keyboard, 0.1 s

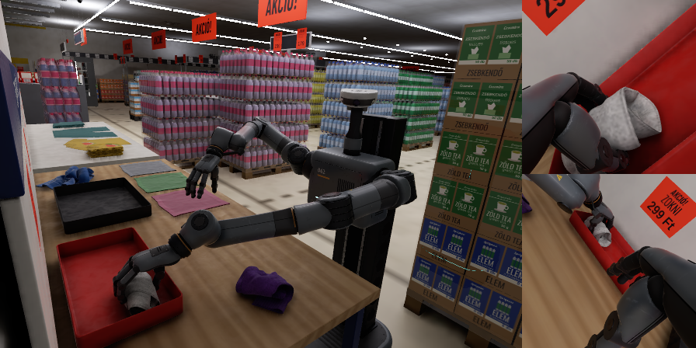R -181 385 1023, -7 99 -15, -40 -17 -90, 96, tips 16 -11 122, 29 105 124, 6 105 125, -18 104 121. L -281 499 624, -31 94 -17, 81 35 46, 51, tips 17 -13 124, 27 -80 125, 6 -81 125, -16 -81 121. Base. Camera 537, 1 29 96, 100 -4 0

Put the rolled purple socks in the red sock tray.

L> d1 r1 k1 z8 thumb 0 5 0 index 1 -5 0 middle 0 -6 0 ring -1 -6 0
